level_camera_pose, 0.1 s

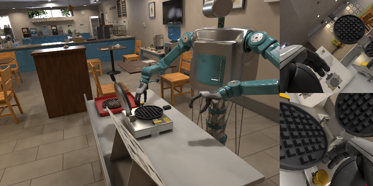R -21 546 1245, 1 100 0, -62 0 -78, 59, tips 14 9 124, 24 84 125, 5 83 125. L 275 464 938, -57 82 -5, 82 57 7, 58, tips 15 -10 124, 21 -83 125, 4 -83 126. Base. Camera 652, -2 35 93, 100 6 0
R495636561501600500438500422059t500500500i500500500m500500500 L569616484443582495582557507058t500500500i500500500m500500500 B500500500

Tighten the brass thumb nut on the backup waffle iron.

R495636561501600500438500422060m500501500 Lm500499500
